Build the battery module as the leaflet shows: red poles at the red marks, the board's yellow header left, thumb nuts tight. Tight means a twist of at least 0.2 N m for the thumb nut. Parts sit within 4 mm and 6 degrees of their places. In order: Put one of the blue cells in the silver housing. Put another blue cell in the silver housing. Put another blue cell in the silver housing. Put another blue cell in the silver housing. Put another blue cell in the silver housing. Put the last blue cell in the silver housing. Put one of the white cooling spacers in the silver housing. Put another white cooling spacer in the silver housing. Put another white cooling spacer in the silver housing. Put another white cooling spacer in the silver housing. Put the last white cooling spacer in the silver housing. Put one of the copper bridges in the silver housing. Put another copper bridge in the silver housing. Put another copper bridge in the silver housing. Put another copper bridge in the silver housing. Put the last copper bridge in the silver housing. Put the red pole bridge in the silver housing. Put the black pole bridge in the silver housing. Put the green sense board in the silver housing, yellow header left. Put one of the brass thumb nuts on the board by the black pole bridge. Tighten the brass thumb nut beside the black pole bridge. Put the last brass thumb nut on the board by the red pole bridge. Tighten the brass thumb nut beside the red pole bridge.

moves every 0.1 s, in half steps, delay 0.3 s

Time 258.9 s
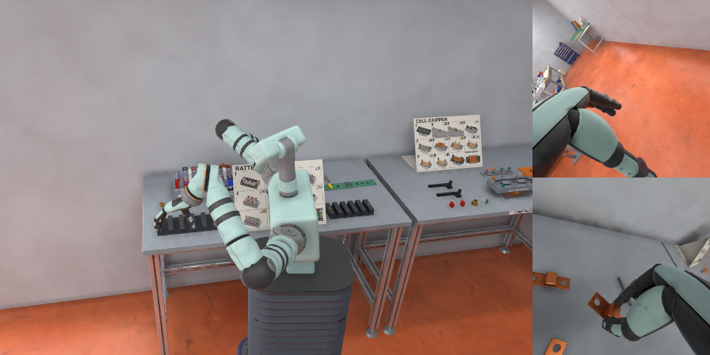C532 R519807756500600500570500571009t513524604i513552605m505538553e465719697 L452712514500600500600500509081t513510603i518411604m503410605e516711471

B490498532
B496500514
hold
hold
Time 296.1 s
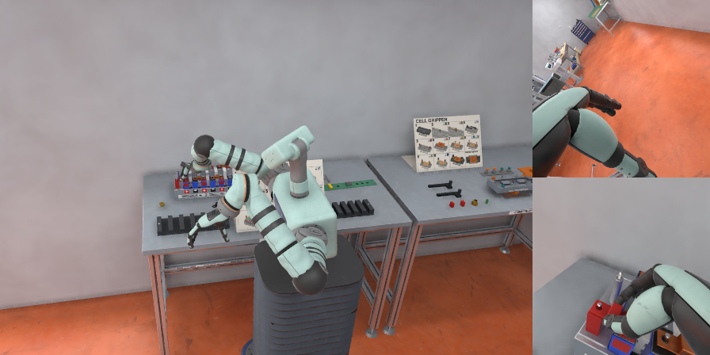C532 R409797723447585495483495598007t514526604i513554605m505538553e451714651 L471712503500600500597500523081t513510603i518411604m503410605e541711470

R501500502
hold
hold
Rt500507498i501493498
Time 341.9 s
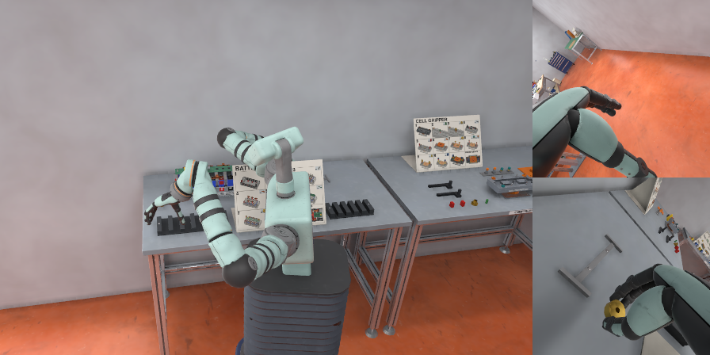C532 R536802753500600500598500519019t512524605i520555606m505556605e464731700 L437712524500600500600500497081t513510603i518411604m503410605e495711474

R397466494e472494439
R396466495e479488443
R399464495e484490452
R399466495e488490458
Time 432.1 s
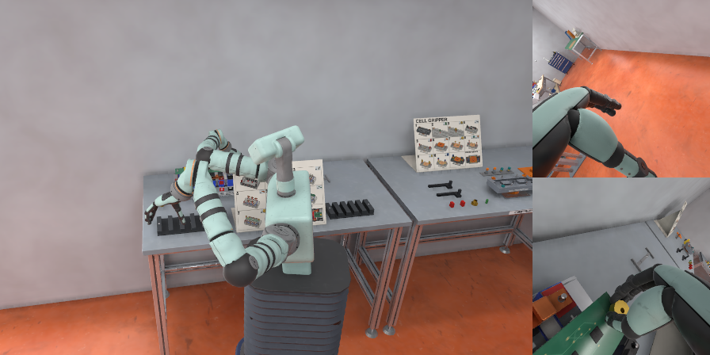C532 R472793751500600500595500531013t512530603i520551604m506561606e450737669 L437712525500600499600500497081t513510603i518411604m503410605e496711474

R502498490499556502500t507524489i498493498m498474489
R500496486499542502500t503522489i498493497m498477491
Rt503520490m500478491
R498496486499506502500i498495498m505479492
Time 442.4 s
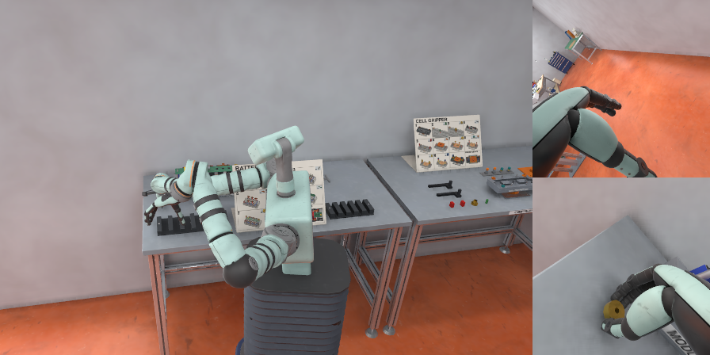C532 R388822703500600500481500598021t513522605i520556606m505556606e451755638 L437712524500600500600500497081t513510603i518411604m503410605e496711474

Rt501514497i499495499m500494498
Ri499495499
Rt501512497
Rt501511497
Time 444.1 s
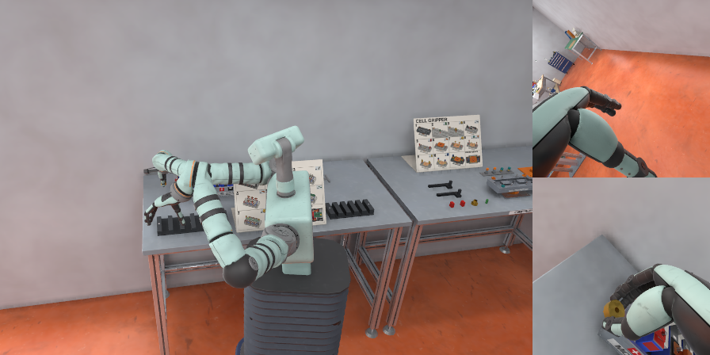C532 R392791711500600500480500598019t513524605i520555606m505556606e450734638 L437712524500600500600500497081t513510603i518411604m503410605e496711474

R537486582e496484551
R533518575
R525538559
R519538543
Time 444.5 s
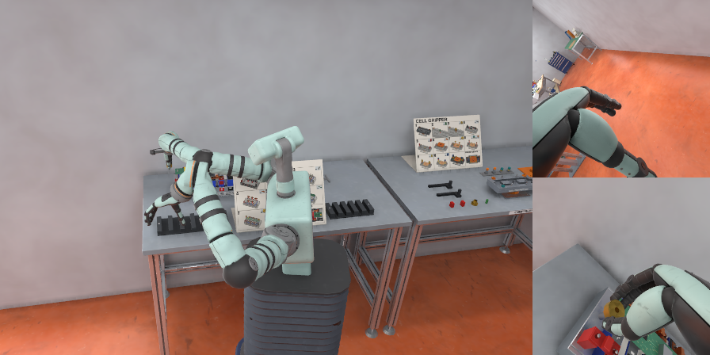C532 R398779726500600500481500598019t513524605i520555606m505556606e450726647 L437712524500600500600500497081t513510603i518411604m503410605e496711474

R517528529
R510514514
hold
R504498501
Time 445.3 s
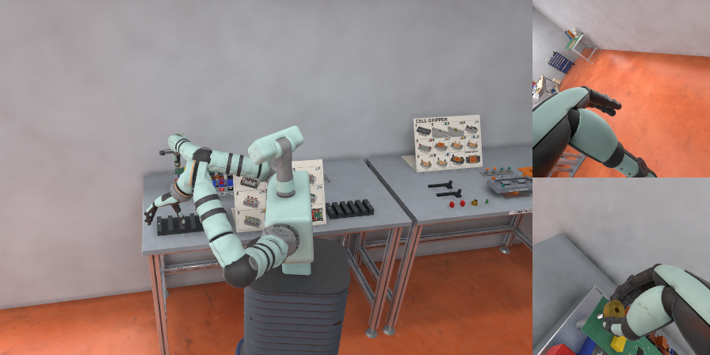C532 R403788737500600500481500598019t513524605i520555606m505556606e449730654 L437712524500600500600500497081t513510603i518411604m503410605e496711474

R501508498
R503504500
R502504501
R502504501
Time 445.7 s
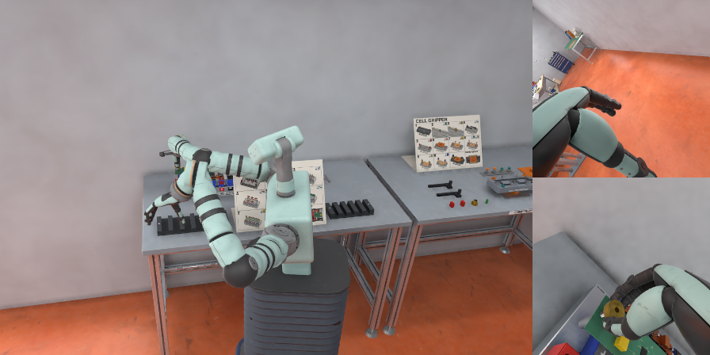C532 R403790736500600500481500598019t513524605i520555606m505556606e449731654 L437712524500600500600500497081t513510603i518411604m503410605e496711474

R504506501
R504506501
R502504501
hold
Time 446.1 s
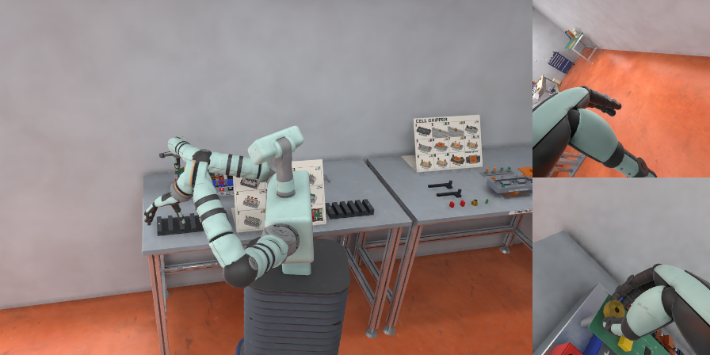C532 R403792736500600500481500598019t513524605i520555606m505555606e449732654 L437712524500600500600500497081t513510603i518411604m503410605e496711474

hold
hold
R502498501
hold
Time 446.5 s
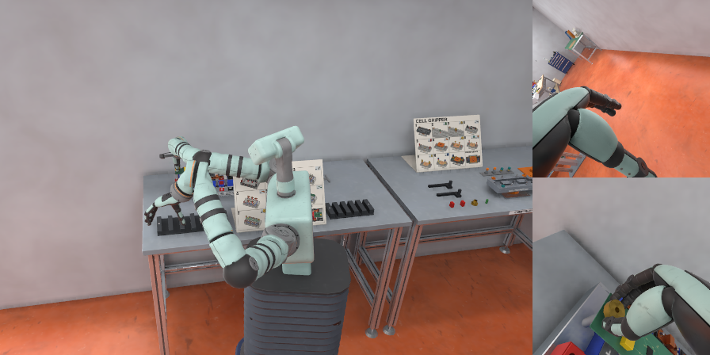C532 R402792736500600500481500598019t513524605i520555605m505555605e449733654 L437712524500600500600500497081t513510603i518411604m503410605e496711474

hold
hold
Rt500511497i499494498
R502498501
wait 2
Ri499495498
Rt500505499i500498499m500498499
R504500501t500499500i500500501m500501500
Ri500501500
Rt500498500i500501500m500502500
R502500501t500498500i500502500m500502500
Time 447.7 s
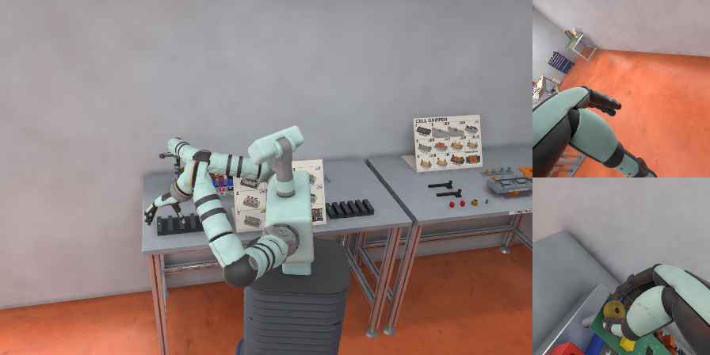C532 R402792736500600500481500598020t513523605i520555605m505556605e449733654 L437712524500600500600500497081t513510603i518411604m503410605e496711474

Rt500498500i500502500m500502500
hold
Rm500501500
R495496494
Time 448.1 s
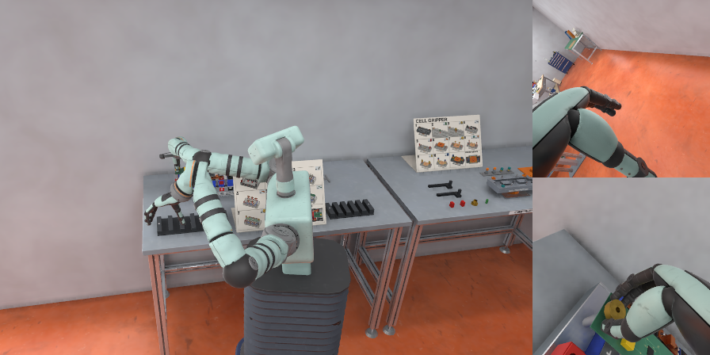C532 R402792736500600500481500598025t513520605i520558605m505558606e449733654 L437712524500600500600500497081t513510603i518411604m503410605e496711474

R479496481
R490496483
R516498494
R535498502m500494498
R543496505m500493498
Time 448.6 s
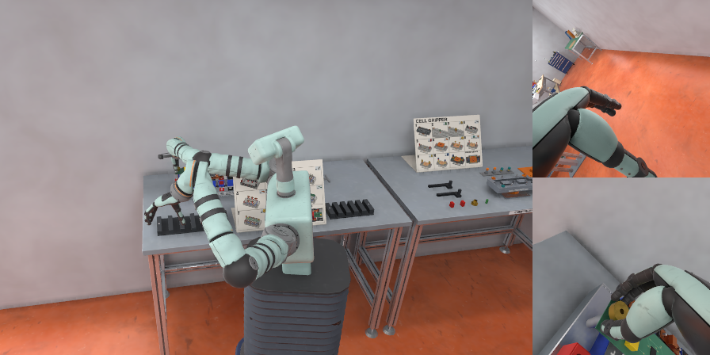C532 R400792734500600500481500598028t512520605i520558605m505563606e449734653 L437712524500600500600500497081t513510603i518411604m503410605e496711474

R533496516m500493498
R514496529i498494499m500498500
R492496526i498495499m500501500
R473498510i499499500
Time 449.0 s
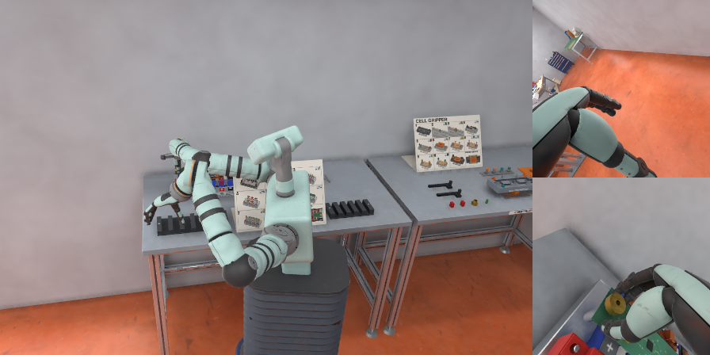C532 R406792735500600500481500598029t512520605i522563606m505558605e449731651 L437712524500600500600500497081t513510603i518411604m503410605e496711474

R465500498
R461498492t504503500
R473498483t507507500e500506500
R493500471t506508499e501494478
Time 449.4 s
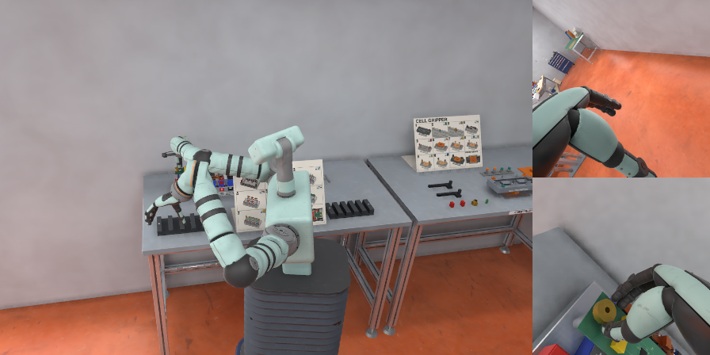C532 R403792739501600500481500598030t508516605i519558605m505558605e448735656 L437712524500600500600500497081t513510603i518411604m503410605e496711474

R516498474t501503500
R535494492t499500500
R541496504m500498500
R544498507m499494499
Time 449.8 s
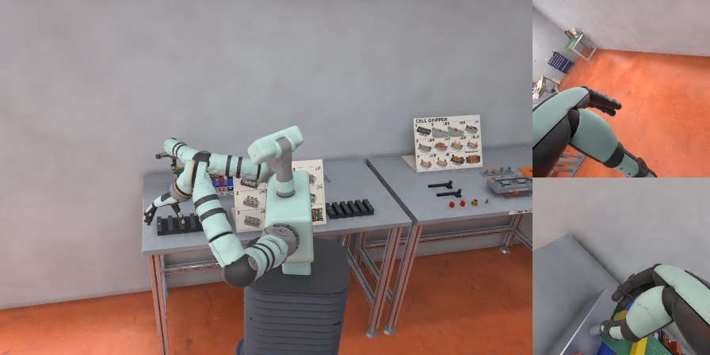C532 R398792734500600500481500598025t514521604i520558605m505559605e449734653 L436712524500600500600500497081t513510603i518411604m503410605e496711474

R533498516m499493499
R512498528i499494499m500497500
R490498528i500496499m500499500
R473498510i500499500m500501500
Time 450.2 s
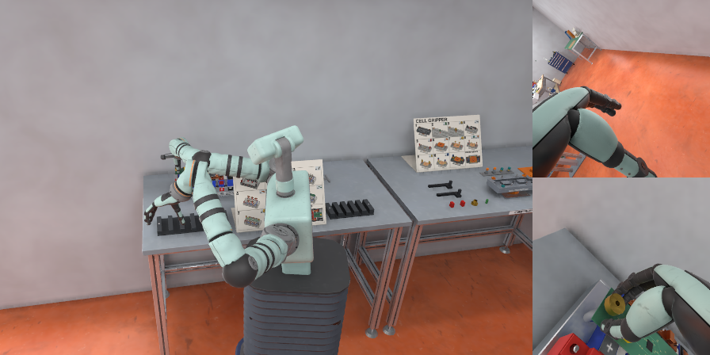C532 R406792735500600500481500598028t513520605i520563606m505559605e449731651 L437712524500600500600500497081t513510603i518411604m503410605e496711474

R465498498
R461498492t504503500i500501500m500501500
R473498483t507507499
R493498471t506508499
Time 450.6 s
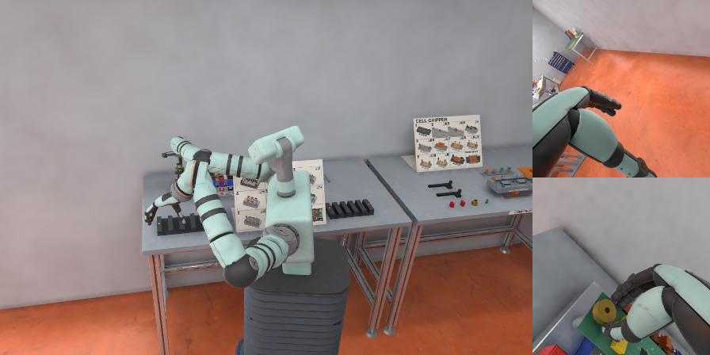C532 R403792739501600500481500598029t507516605i520558605m505558605e449734656 L437712524500600500600500497081t513510603i518411604m503410605e496711474

R516498474t502503499e502486470
R533496491t499500500
R541496504t499499500
R546498508m499494498
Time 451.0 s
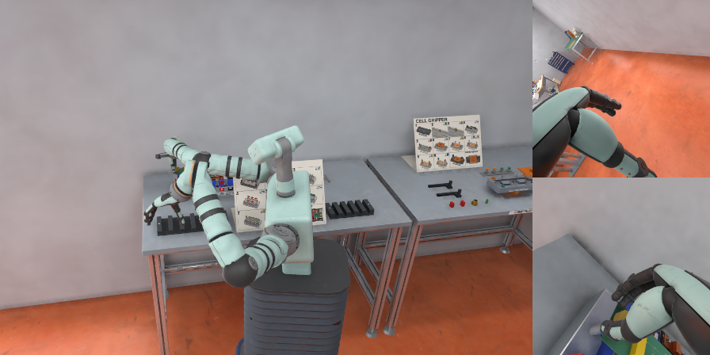C532 R398792734500600500481500598025t514521604i520559605m505559605e448734653 L436712524500600500600500497081t513510603i518411604m503410605e496711474

R533498516m499493499
R512498528i499494499m500497499
R490498528m500500501
R473498510i500499500m500501500
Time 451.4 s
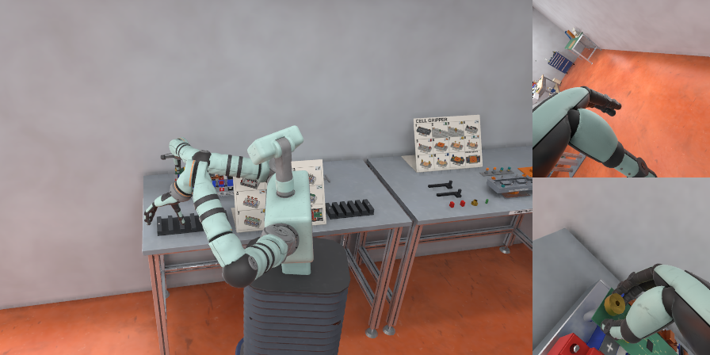C532 R406792735500600500481500598028t513521604i521563606m505559605e449731651 L437712524500600500600500497081t513510603i518411604m503410605e496711474

R465498498
R461498492
R473498483t507507500
R493498471t505508500
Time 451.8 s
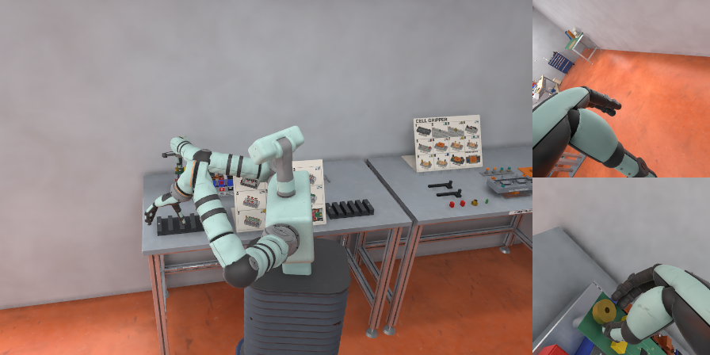C532 R403792739500600500481500598030t508516604i520558605m505558605e449734656 L437712524500600500600500497081t513510603i518411604m503410605e496711474

R516498474t501503500e502486470
R533496491t499500500
R541496504
R546498508m499494499
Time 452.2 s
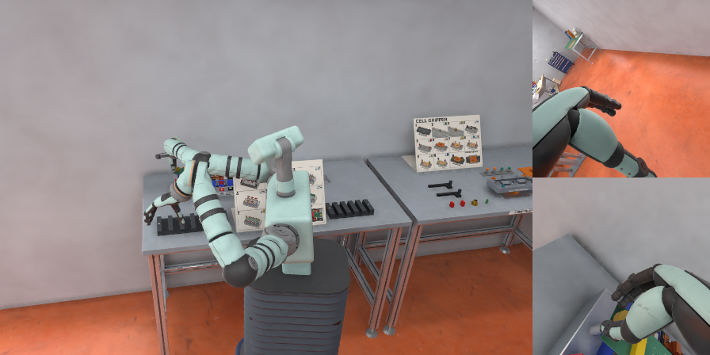C532 R398792734500600500481500598025t514521604i520558605m505559605e448734653 L436712524500600500600500497081t513510603i518411604m503410605e496711474

R533498516m500493499
R512498528i498494499m500497499
R490498528i499495500m501500500
R473498510i500499500m500501500
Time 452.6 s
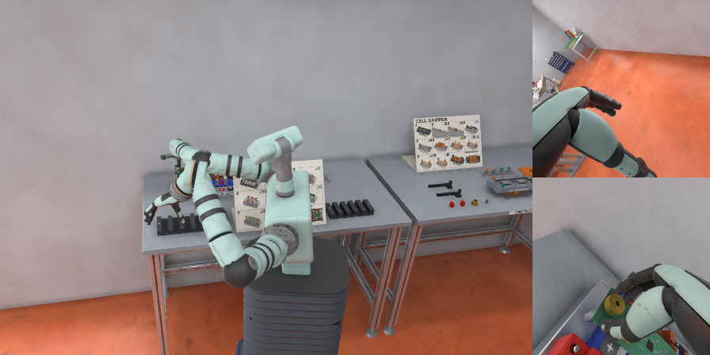C532 R406792735500600500481500598028t513520604i521563606m505559605e449731651 L437712524500600500600500497081t513510603i518411604m503410605e496711474

R465498498
R461498492t504503500i500501500
R473498483t507507500
R493498471t506508499
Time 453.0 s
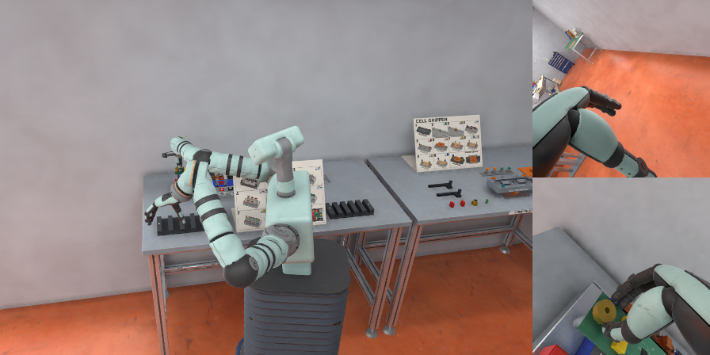C532 R403792739500600500481500598029t507516604i520558605m506558605e449734656 L437712524500600500600500497081t513510603i518411604m503410605e496711474

R516498474t502503500
R533496491t499500500e504480481
R544496504t499499500e503478492
R546498508t499499500m499494499e503486492
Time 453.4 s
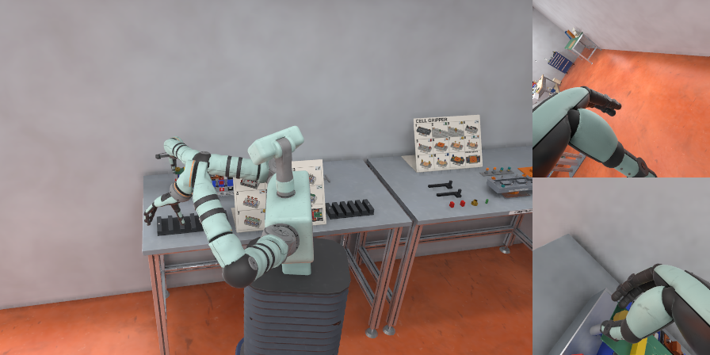C532 R398792734500600500481500598025t514521604i520558605m505559605e448735653 L436712524500600500600500497081t513510603i518411604m503410605e496711474

R530498509m499493498e499500502
R508498513i499494499m500498499e497510515
R496498512i499494499e497510518
R497496508
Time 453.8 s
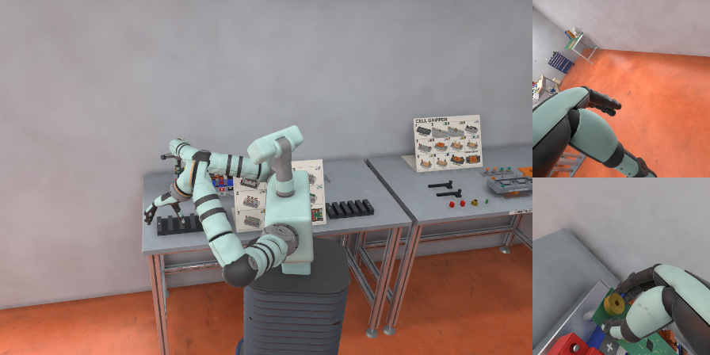C532 R406792735500600500481500598029t513520604i521564606m505559605e449731651 L437712524500600500600500497081t513510603i518411604m503410605e496711474

Ri500499500m500501501
Ri500501500
R503498500
R485496490
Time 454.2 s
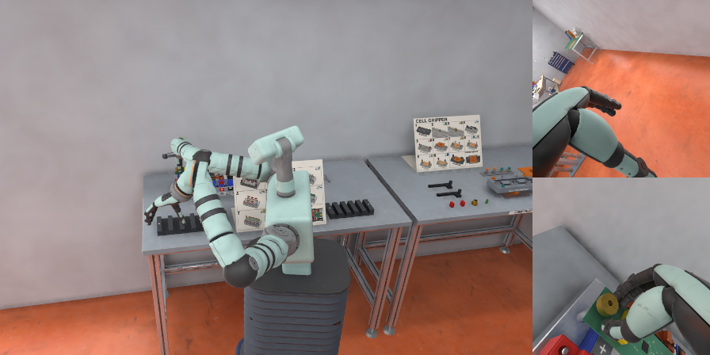C532 R405792737500600500481500598025t513520604i520557605m505558605e449732653 L437712524500600500600500497081t513510603i518411604m503410605e496711474

R461494475
R473496479
R507498493
R530498502499500502500m500494498
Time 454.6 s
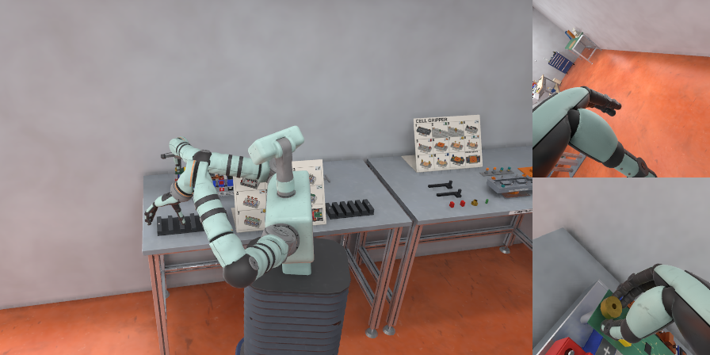C532 R401792735500600500482500598028t513520604i520559605m505562606e449734653 L437712524500600500600500497081t513510603i518411604m503410605e496711474

R541498504m500493498
R534498514m500492498
R515498528i499494499m500497499
R493498527i499494499m500501500
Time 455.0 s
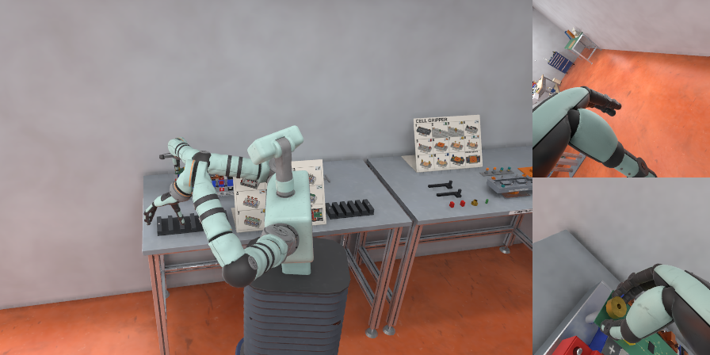C532 R405792735500600500481500598029t513520604i521564606m505560605e449732651 L436712524500600500600500497081t513510603i518411604m503410605e496711474

R473498510i500498500m500502501
R465500498i500500501e499514516
R461498492e499512516
R474498484t506506500i500501500
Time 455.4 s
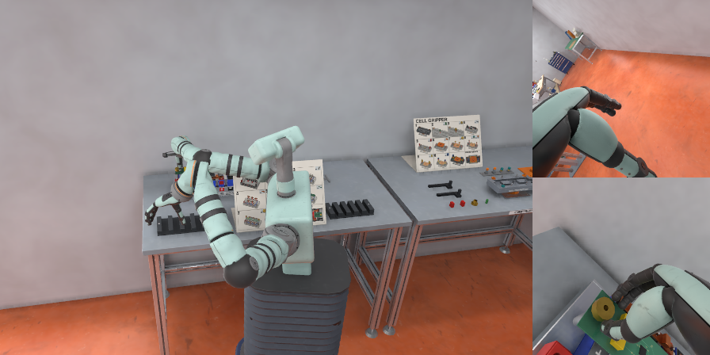C532 R404792739500600500481500598028t510517605i520557605m505558605e449734656 L437712524500600500600500497081t513510603i518411604m503410605e496711474

R497498473t504506500
R517496475t501502500
R533496491
R540496502t499499500
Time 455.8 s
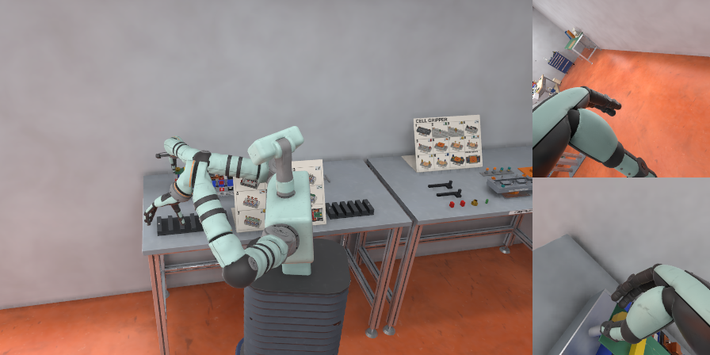C532 R398792735500600500481500598026t513520605i520558605m505558605e448735654 L436712524500600500600500497081t513510603i518411604m503410605e496711474

R544498507m499493498
R533498516m499492498
R514498529i499493499m499497499
R490498525m499500500
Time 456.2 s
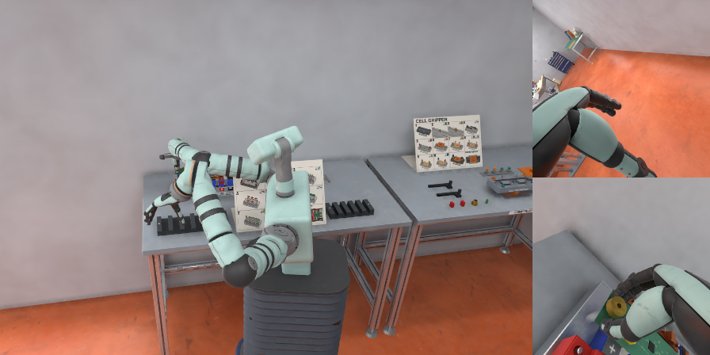C532 R405792735499600500481500598029t513520605i521564606m506560606e449732651 L437712524500600500600500497081t513510603i518411604m503410605e496711474

R473498508i500499500m500501500
R465498498
R462498495e499512519
R474498484t505506499
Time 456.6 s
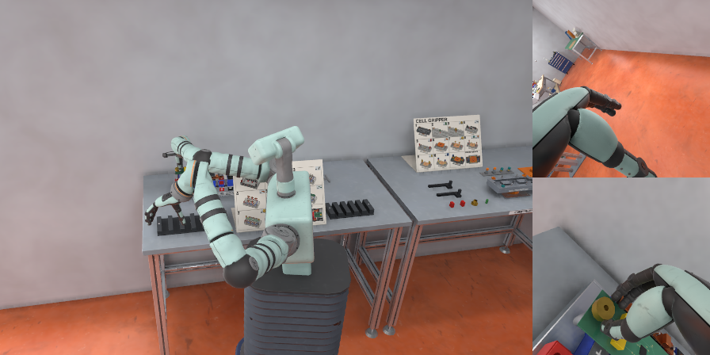C532 R404792738500600500481500598028t510518605i520558605m505558605e449734655 L437712524500600500600500497081t513510603i518411604m503410605e496711474

R495498472t504506499
R516496474t501502500
R533496491
R542496503t499499500
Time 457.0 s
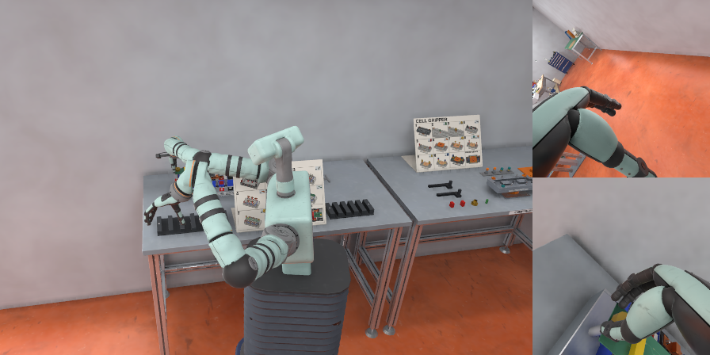C532 R398792735500600500481500598026t513520604i520558605m505558605e448735655 L437712524500600500600500497081t513510603i518411604m503410605e496711474

R546498508m499493499
R533498516m499492499
R512498528i498494499m500497499
R490498525i499495499m500500499
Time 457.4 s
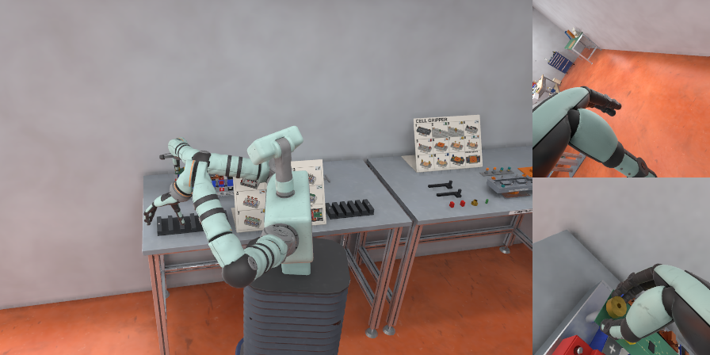C532 R405792735499600500481500598029t513520604i521564606m505560605e449731651 L437712524500600500600500497081t513510603i518411604m503410605e496711474

R474498509i500499500m500502500
R465498498
R461498492t503503500
R474498484t505506500
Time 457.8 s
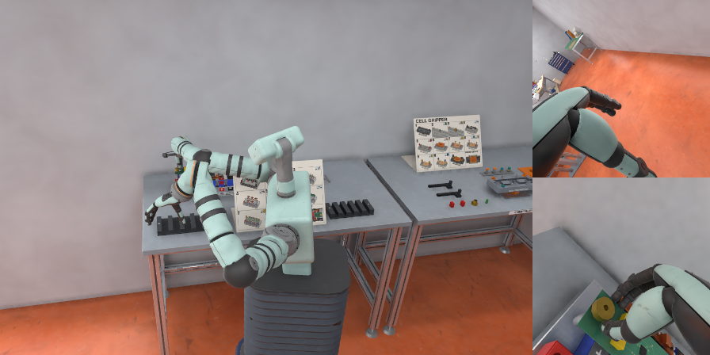C532 R404792739500600500481500598028t510518604i520558605m505558605e449733655 L437712524500600500600500497081t513510603i518411604m503410605e496711474

R495498472t504506500e502496477
R516496474t501502500e501484474
R533496491
R541498504t499499500
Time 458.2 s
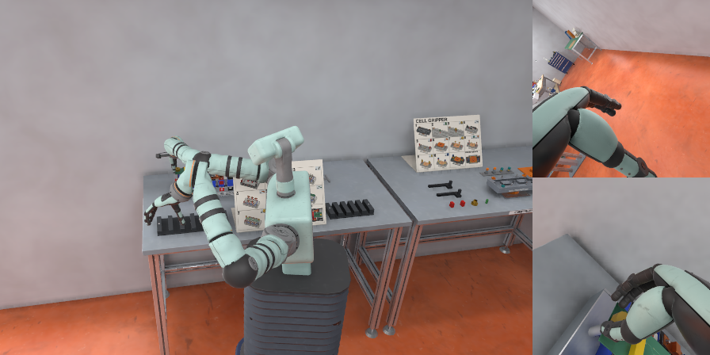C532 R398792735500600500481500598026t513520604i520558605m505559605e448735654 L437712524500600500600500497081t513510603i518411604m503410605e496711474

R544498507m499493499
R533498516m500492498
R514498529i498493499m500496499
R492498526i498495499m500499500
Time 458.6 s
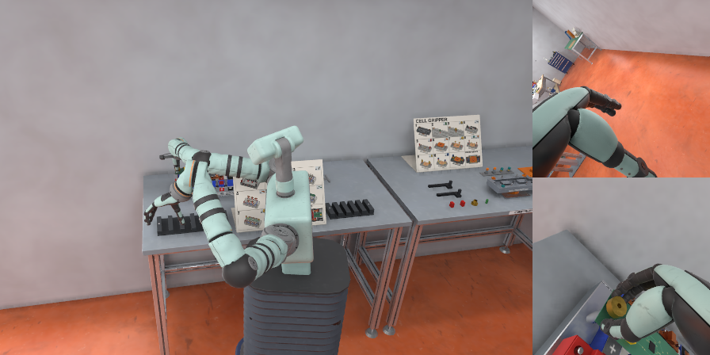C532 R405792735499600500481500598030t513520604i522564606m505561606e449731651 L437712524500600500600500497081t513510603i518411604m503410605e496711474

R474498509i499499500m500501501
R465498498
R461498492i501501500m500501500
R473498483t506506500
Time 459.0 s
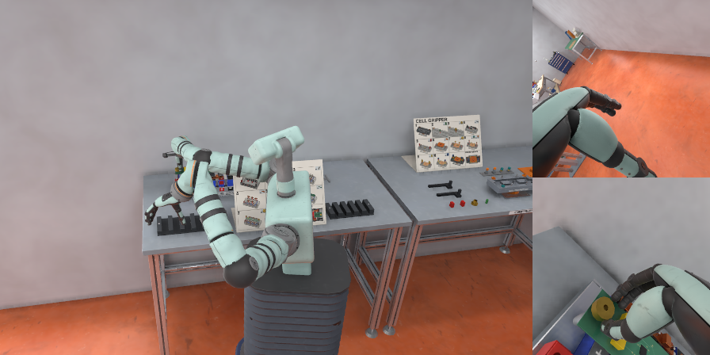C532 R404792739500600500482500598027t509518604i519558605m505558605e449733656 L437712524500600500600500497081t513510603i518411604m503410605e496711474

R493498471t505507500
R516498474t501502500
R535496492e503482482
R541496504
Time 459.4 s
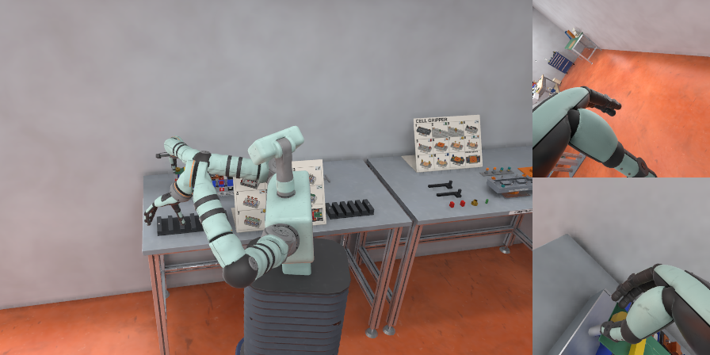C532 R398792735500600500481500598026t513520605i520558605m505558605e448735654 L436712524500600500600500497081t513510603i518411604m503410605e496711474

R544498507m499493499
R532498510i499497500m499492498
R510498514m500496499
R496498512i498493499m500499500
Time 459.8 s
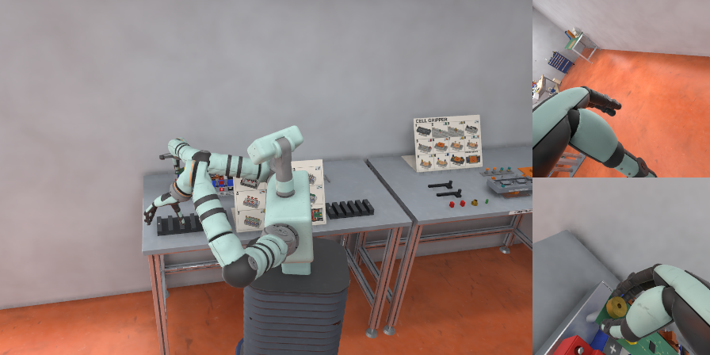C532 R405792735499600500481500598030t513521605i522564606m506561606e449731651 L437712524500600500600500497081t513510603i518411604m503410605e496711474

Rm500501500
Ri500499500
Rm500501500
hold
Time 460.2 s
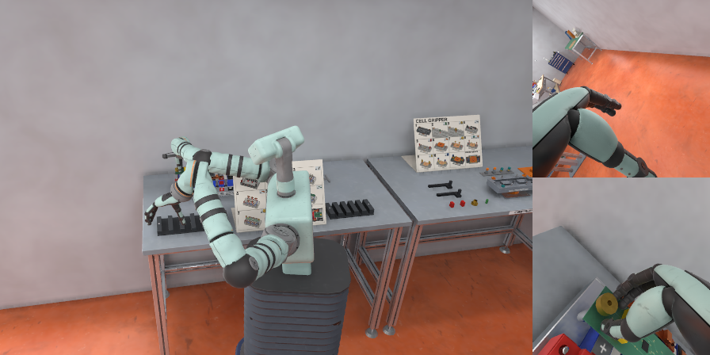C532 R405792737500600500482500598025t513521605i520558605m505557605e449732653 L437712524500600500600500497081t513510603i518411604m503410605e496711474

R487496491
R462496478
R471498479i500499500
R506498492
R533498501m500495499
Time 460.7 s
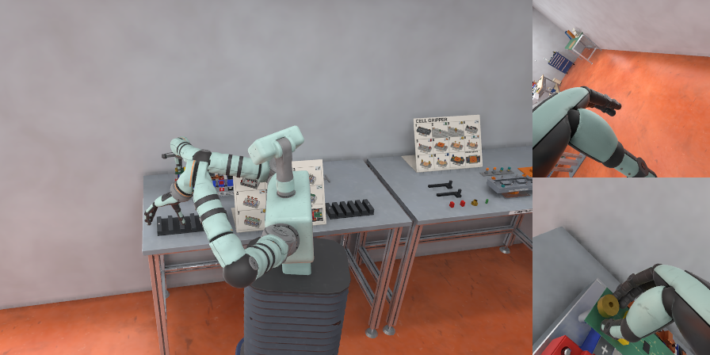C532 R403792735500600500482500598026t513520605i520560606m505559605e449734653 L437712524500600500600500497081t513510603i518411604m503410605e496711474

R543498505m500493499
R534498514m500492499
R514496529i498494499m500497500
R492498526i498495499m500501500
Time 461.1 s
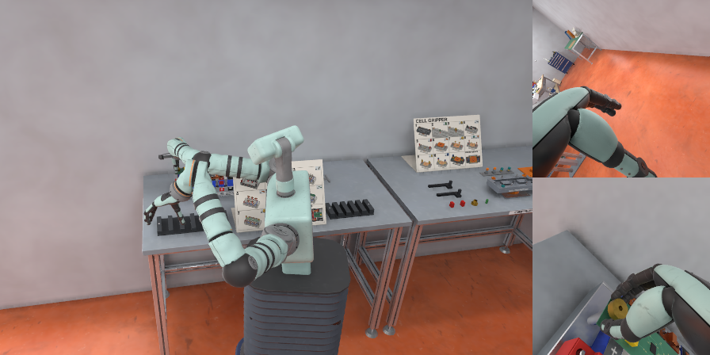C532 R404792734499600500481500598029t513520605i521563606m506562606e449732651 L436712524500600500600500497081t513510603i518411604m503410605e496711474

R474500509i499499499e498512523
R467500499
R461498492i501501500
R473498483t506506499
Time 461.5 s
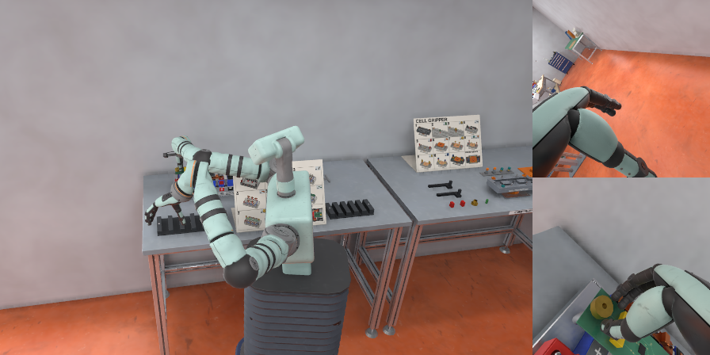C532 R405792739500600500481500598026t511519605i520558605m506557605e449733656 L437712524499600500600500497081t513510603i518411604m503410605e496711474

R495498472t504506499
R517496475t501502500
R533496491
R541496504t499499500
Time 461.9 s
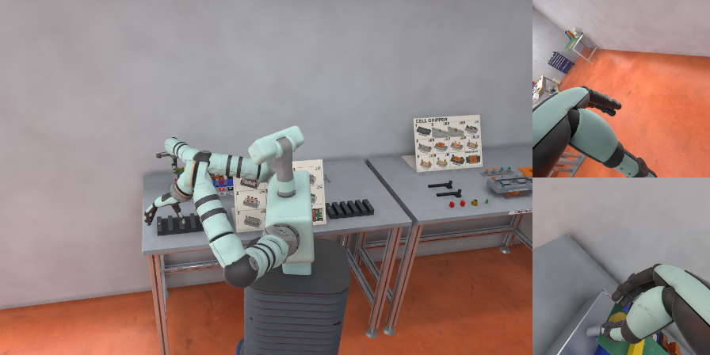C532 R398792736500600500482500598026t513520604i520559605m506559605e448735654 L437712524500600500600500497081t513510603i518411604m503410605e496711474

R546498508t499499500m498493499e502484494
R533498516i499497500m499492498e501488508
R512496528i498494499m499497499
R492496526i498495499
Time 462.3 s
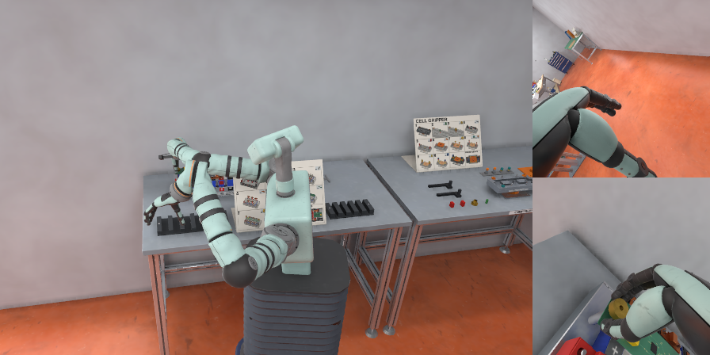C532 R404792734499600500481500598030t513521604i522563606m506563606e449732651 L437712524500600500600500497081t513510603i518411604m503410605e496711474

R474500509i499499500m500501500
R465500498
R461498492t503503500i501501500
R474498484t506506500
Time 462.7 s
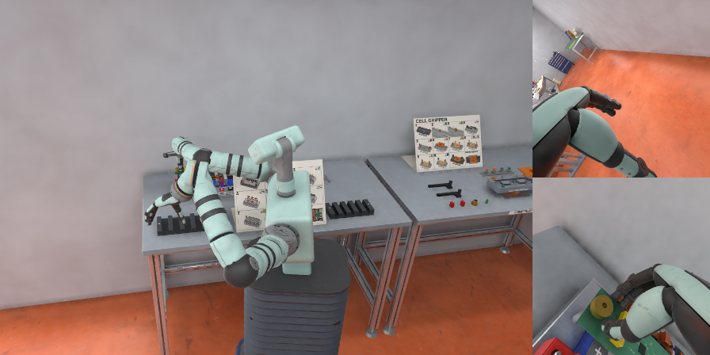C532 R405792739500600500482500598026t511519604i520558605m505557605e449733656 L437712524500600500600500497081t513510603i518411604m503410605e496711474

R495498472t504506500
R516496474t501502500
R533496491
R541498504t499499500
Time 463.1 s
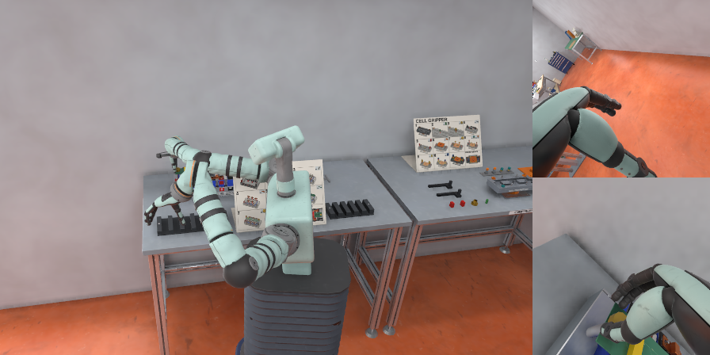C532 R398792736500600500482500598026t513519605i520558605m505558605e448735654 L437712524500600500600500497081t513510603i518411604m503410605e496711474

R544498507m499493499e502484494
R533498516i499497500m500493499e500488510
R512496528i498493500
R492496526m501500500
